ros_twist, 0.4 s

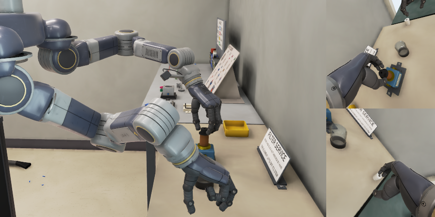R 504 -256 79, 0 0 -100, 97 26 0, 52, tips 15 13 124, 24 80 125, 6 80 125, -10 40 66, -21 39 60. L 546 112 122, 0 0 -100, -70 71 0, 31, tips 15 -24 125, 24 -70 126, 7 -70 125, -10 -40 66, -22 -39 60. Base. Camera 401 -905 491, 2 96 -28, 100 -2 -1

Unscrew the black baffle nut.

right_twist: {linear: {x: 0.000, y: 0.000, z: 0.000}, angular: {x: 0.00, y: 0.00, z: 0.00}}
right_gripper: {position: 0.052}
right_thumb: {thumb_x: 0.000, thumb_y: 0.000, thumb_z: 0.000}
right_index: {index_x: 0.000, index_y: 0.000, index_z: 0.000}
right_middle: {middle_x: 0.000, middle_y: 0.000, middle_z: 0.000}
right_ring: {ring_x: 0.000, ring_y: 0.000, ring_z: 0.000}
right_little: {little_x: 0.000, little_y: 0.000, little_z: 0.000}
left_twist: {linear: {x: 0.001, y: 0.001, z: -0.001}, angular: {x: 0.01, y: 0.00, z: -1.60}}
left_gripper: {position: 0.019}
left_thumb: {thumb_x: 0.000, thumb_y: -0.015, thumb_z: 0.000}
left_index: {index_x: 0.000, index_y: 0.016, index_z: 0.001}
left_middle: {middle_x: 0.000, middle_y: 0.012, middle_z: 0.002}
left_ring: {ring_x: 0.000, ring_y: 0.000, ring_z: 0.000}
left_little: {little_x: 0.000, little_y: 0.000, little_z: 0.000}
cmd_vel: {linear: {x: 0.000, y: 0.000}, angular: {z: 0.000}}
